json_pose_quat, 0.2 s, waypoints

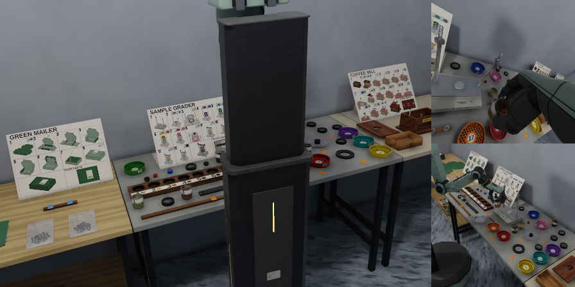R 441 -342 253, 4 -4 -100, 86 -52 6, 40, tips 20 24 149, 31 83 150, 8 84 150, -14 51 68. Base. Camera -1153 386 957, 88 -20 -42, -25 -97 -6
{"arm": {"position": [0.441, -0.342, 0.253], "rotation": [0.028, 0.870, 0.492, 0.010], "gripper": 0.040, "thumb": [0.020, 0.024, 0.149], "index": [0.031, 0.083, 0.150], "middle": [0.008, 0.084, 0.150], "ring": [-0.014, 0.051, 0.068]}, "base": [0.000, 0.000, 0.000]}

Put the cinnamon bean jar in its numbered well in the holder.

{"arm": {"position": [0.454, -0.298, 0.280], "rotation": [0.026, 0.864, 0.503, 0.016], "gripper": 0.027, "thumb": [0.021, 0.039, 0.146], "index": [0.030, 0.075, 0.148], "middle": [0.008, 0.077, 0.147]}}
